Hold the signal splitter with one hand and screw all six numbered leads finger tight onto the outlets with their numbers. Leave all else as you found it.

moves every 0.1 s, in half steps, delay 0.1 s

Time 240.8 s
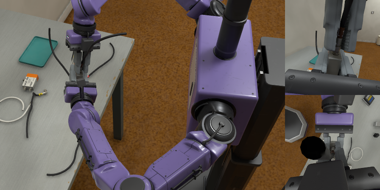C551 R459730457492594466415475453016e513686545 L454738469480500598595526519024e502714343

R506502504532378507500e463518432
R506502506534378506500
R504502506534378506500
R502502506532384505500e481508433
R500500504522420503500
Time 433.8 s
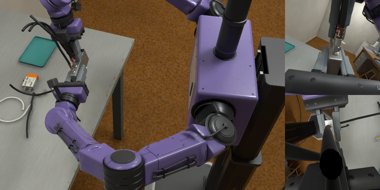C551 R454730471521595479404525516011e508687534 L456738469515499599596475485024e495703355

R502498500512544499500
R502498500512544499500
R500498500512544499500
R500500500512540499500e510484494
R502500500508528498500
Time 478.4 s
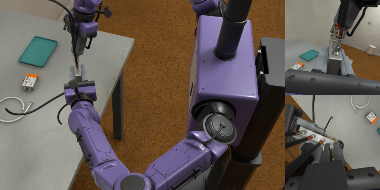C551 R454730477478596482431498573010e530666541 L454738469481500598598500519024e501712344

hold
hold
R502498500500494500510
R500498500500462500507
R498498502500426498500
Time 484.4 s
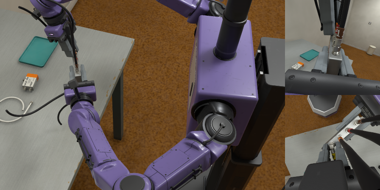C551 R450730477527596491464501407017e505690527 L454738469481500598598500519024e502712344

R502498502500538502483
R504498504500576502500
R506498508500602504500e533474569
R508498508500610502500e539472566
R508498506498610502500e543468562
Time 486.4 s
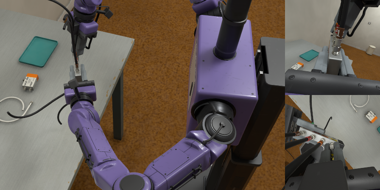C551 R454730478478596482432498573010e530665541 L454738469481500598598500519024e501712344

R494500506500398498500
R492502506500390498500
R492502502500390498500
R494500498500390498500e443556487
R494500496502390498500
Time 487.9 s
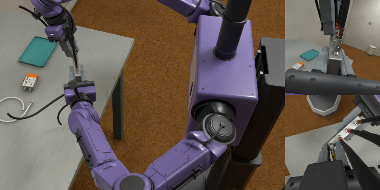C551 R450730477526596491464501407017e505690528 L454738469481500598598500519024e501712344

hold
R502500502502538500483
R502500504502574500500e518486541
R504498506500602500500
R506498508498608502500
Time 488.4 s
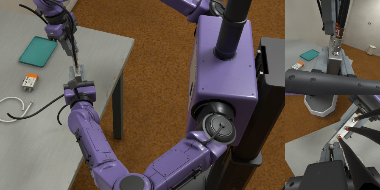C551 R451730477524596487447502415011e506688531 L453738468481500598598500519024e501712344

R508498506498610502500
R508498504500610502500e548464554
R508498500500610502500e550460542
R508498500500610502500e551456530
R508498500500610502500e553448516
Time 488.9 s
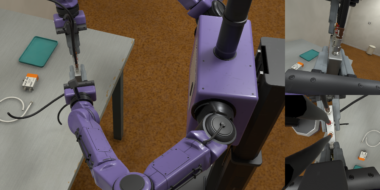C551 R452730478505596473402500482010e516681544 L454738469481500598598500519024e501712344

R508498500500610502500e552444500
R508498498500610502500
R508500496498604502500
R506500498498574502500
hold
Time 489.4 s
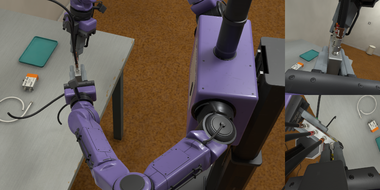C551 R453730478482596479421498561010e527669543 L454738469481500598598500519024e501712344

hold
R500500502
hold
hold
R500498500502462498510
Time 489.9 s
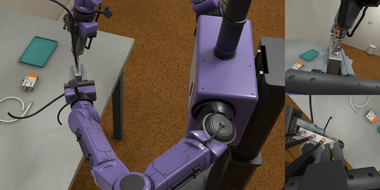C551 R453730478478596482432498573010e530666541 L454738469481500598598500519024e501712344

R498498502502426498507
R494500504500398496500e449564534
R492502504500390496500
R492502504500390498500
R494500500500390498500
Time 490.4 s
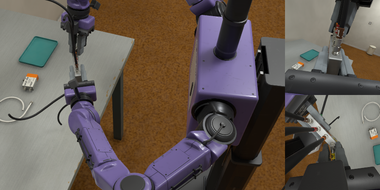C551 R453730478492596475404499530017e522675545 L454738469480500598598500520024e502712344

R496498496500390498500
R494500496500388498500e446548460
R494500496500388498500
R494502496500390498500
R496502494500390498500
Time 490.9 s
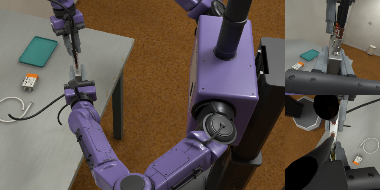C551 R451730478515596477415501448017e511685539 L454738469480500598598500520024e502712344

R498500494500396498500
R500500494500428498500
R500500498500464500500
hold
hold
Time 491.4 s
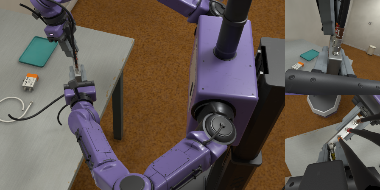C551 R450730476527596491464502407017e505690527 L454738468481500598598500519024e501712344

hold
hold
R502498498500506500483
R504498502500536500500e507498524
R504498504500572500500
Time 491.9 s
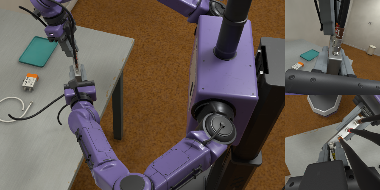C551 R450730477527596491464502407011e505690528 L454738469481500598598500519024e501712344

R506498506500600502500
R506496506500608502500
R508496504500610502500e543466562
R508498502500610502500e547466556
R508498502500610502500
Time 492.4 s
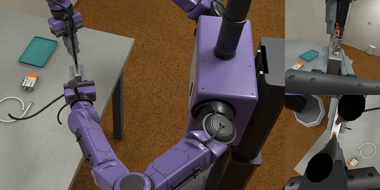C551 R451730478514596477413501450010e511685539 L454738469481500598598500519024e501712344

R508498502498610502500
R508498500498610502500
R508498498498610502500e552444502
R508498496500610502500e549442484
R508498496500604502500
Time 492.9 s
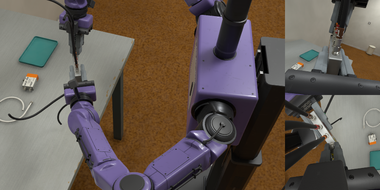C551 R453730478490596474405499532010e523674546 L454738469481500598598500519024e501712344

R506498498500572500500
R504498500500536500500
hold
R500500502500502500500
hold
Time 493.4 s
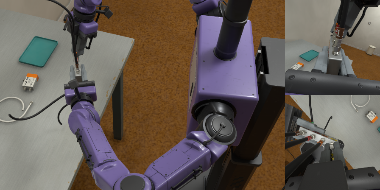C551 R454730477479596482431498573010e529666541 L454738469481500598598500519024e501712344

hold
R502498498500494500510
R500498500500462500507
R498498502500426498500
R494500506500400498500
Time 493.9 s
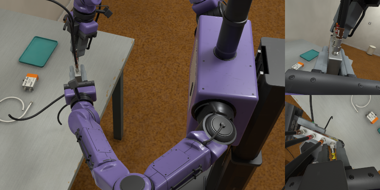C551 R454730477480596481427498568020e528667542 L454738469481500598598500519024e501712344

R492502506500392496500e447564518
R492502502500390498500e444562502
R494500498500390498500e445556486
R494500496500390498500
R494500496500390498500
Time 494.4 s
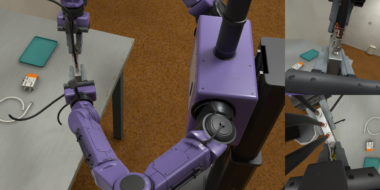C551 R452730478501596473400500496017e518680545 L453738469480500598598500520024e502712344

R494500496500390498500
R496500496500390498500
R498500494500390498500e459534436
R498502494500396498500
R498502496500426498500
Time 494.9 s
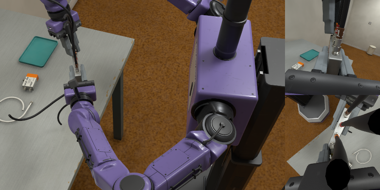C551 R451729477523596483437502423017e508688533 L454738469481500598598500519024e501712344

hold
hold
hold
hold
hold
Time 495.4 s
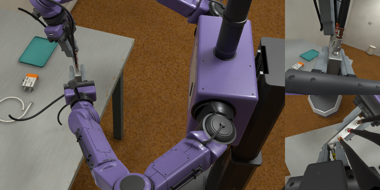C551 R451730477528596491465502406017e505690527 L454738469481500598598500519024e502712344

R502498500500538502483
R504498504500576504500
R506498506500604504500e533476571
R508498508498610504500
R508498506498610502500
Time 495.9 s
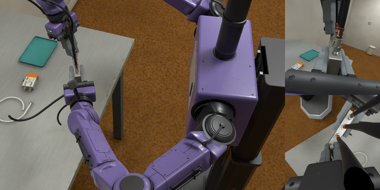C551 R451730477521596483434501425010e508688534 L453738469481500598598500519024e501712344

R506498502498610502500
R508498500500610502500e550460542
R508498500500610502500
R508498500498610502500
R508498500498610502500
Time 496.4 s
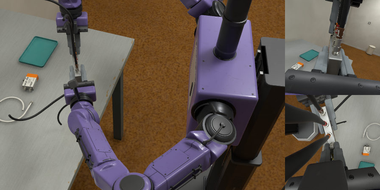C551 R452730478499596473400499499010e518680546 L454738469481500598598500519024e501712344

R508498498498610502500
R508498496498604502500e547442470
R506498496498572500500
R504498500498536500500
hold
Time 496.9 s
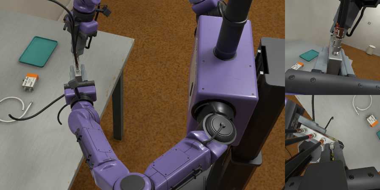C551 R454730477478596481428497570010e529667542 L454738469481500598598500519024e501712344

R500500502
hold
hold
R500498500502462498510
R498498502502426498507
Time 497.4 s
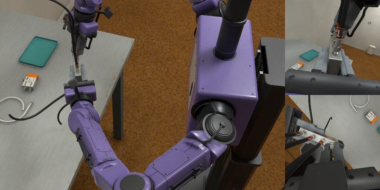C551 R453730477477596482432498573010e529667542 L454738469481500598598500519024e501712344

R494500504500398498500
R492502506500390498500
R494502502500390498500e444560504
R494500500502390498500
R496500496502390498500
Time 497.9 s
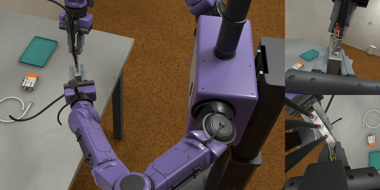C551 R452730478495596473401499513017e520677546 L453738469480500598598500520024e502712344

R494500496502388498500
R494500496500388498500e450542448
R494500496500390498500
R496502496500390498500
R498502494502396498500
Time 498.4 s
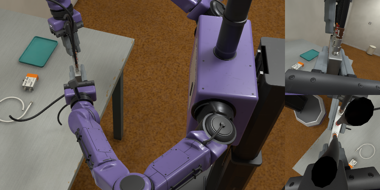C551 R451729478518596480424501435017e509687537 L454738469481500598598500519024e501712344

R500500494502428500500
R500500496502464500500
hold
R502500504500498500500
hold
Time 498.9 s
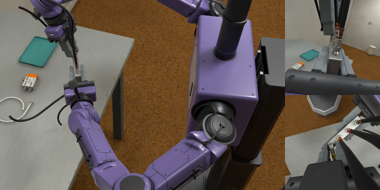C551 R450730476526596492464502407017e505690527 L454738469481500598598500519024e501712344

hold
R500498498
R500498498500504500483
R502498502500530500500
R504498506498566500500e516492545
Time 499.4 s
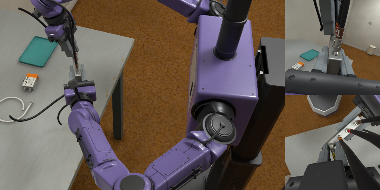C551 R450730477526596492464502407011e505690528 L453738469481500598598500519024e501712344

R504498508498596502500
R506498508498608502500
R506498506498610502500
R508498504500610500500e546464554
R508498500500610500500e548462546
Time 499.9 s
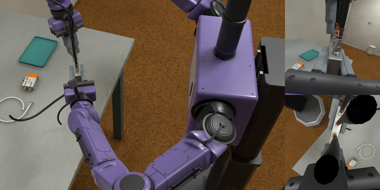C551 R451730478512596475411500455010e513684542 L454738469481500598598500519024e501712344

R508498500500610500500e550458534
R508498500498610502500e551452520
R508498500498610502500e552446506
R508498498498610502500e552440488
R508498496500608500500e549438470
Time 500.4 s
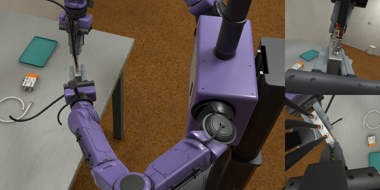C551 R453730478491596474404499529010e522676547 L454738469481500598598500519024e501712344

R506498498500580500500e535452470
hold
R502500500498514500500
R500500502
hold
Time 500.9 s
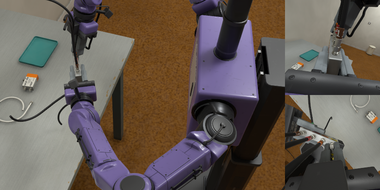C551 R454730477478596482432498573010e529667542 L454738469481500598598500519024e501712344

hold
hold
R500498500500462498510
R498498502502424498507
R494500504500398498500
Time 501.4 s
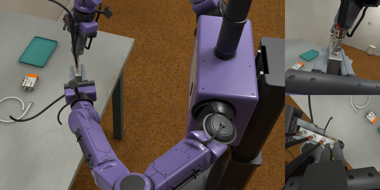C551 R454730477479596480428498570012e528668543 L454738469481500598598500519024e501712344

R492502506500390498500
R494502502500390498500e446560502
R494500500500390498500
R494500496500390500500
R494500496500390500500
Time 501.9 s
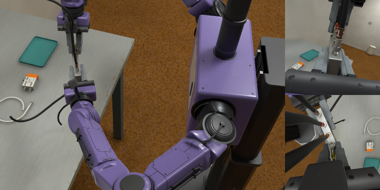C551 R452730478501596472400500496017e517680545 L454738469480500598598500520024e501712344

R496500496500390498500
R496500496500390498500e453538438
R496500494500390498500
R498502494500396500500
R498502496500426500500
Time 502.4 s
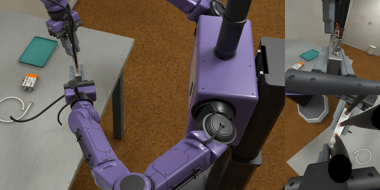C551 R451729477522596482436501423017e507688534 L454738469481500598598500519024e501712344

R500500498
hold
hold
hold
hold
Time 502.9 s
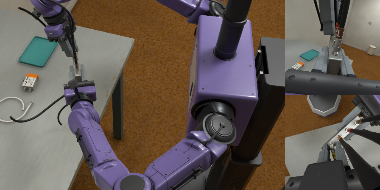C551 R450730477527596490464501407017e505690528 L454738469481500598598500519024e502712344

R502500502502538502483
R504502504502574502500e520486549
R506500508502602502500
R508500508500608502500
R508498506500610502500e543468562
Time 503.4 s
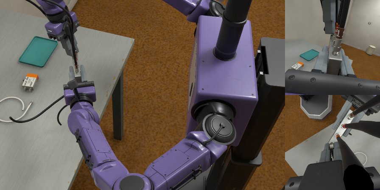C551 R451730477521596483435501424010e508688534 L454738469481500598598500519024e501712344

R508500502498610502500
R508500500498610502500
R508500500498610502500
R508498500500610502500e551450516
R510498498500610502500
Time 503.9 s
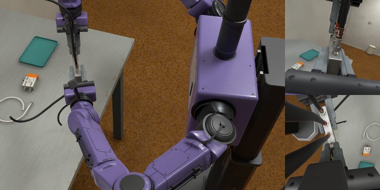C551 R452730478499596473400499499010e518680546 L454738469481500598598500519024e501712344

R508500496500610502500
R508500496498604502500
R506500498498572500500
R504500500498538500500
hold
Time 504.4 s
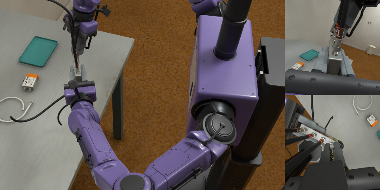C551 R454730477479596481428498569010e529667542 L454738469481500598598500519024e501712344

hold
R500500500
hold
R502500498500496500510
R500500500500468498507
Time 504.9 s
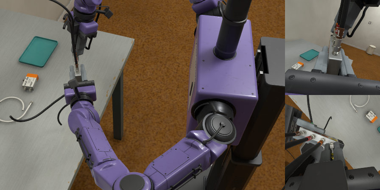C551 R454730478478596482432498573010e529666542 L454738469481500598598500519024e501712344

R498500502502432498500e467546531
R494500504500404498500
R492500506500394498500
R492500504500390498500
R494500500500390498500
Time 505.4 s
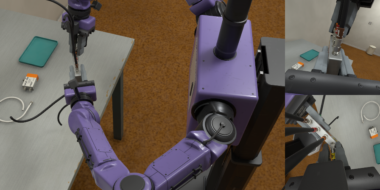C551 R453730478490596475405499533017e522675546 L454738469480500598598500520024e502712344

R494500496500390498500e445550472
R494500496500390498500
R494500496502390498500
R496502496502390498500
R496500494500390498500e459534434
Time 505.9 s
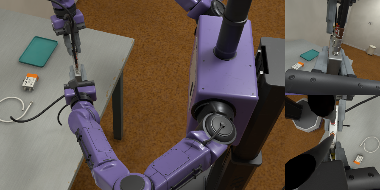C551 R451730478514596476413501451017e511685540 L454738469480500598598500520024e502712344

R498500494500392498500
R498500496500420498500
R500502498502456500500
hold
hold
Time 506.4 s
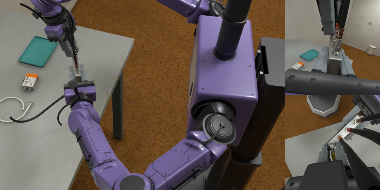C551 R450730477527596491463502407017e505690528 L453738469481500598598500519024e502712344

hold
hold
R502498502498538500483
R502496504498576500500
R504496508498602502500e531478569
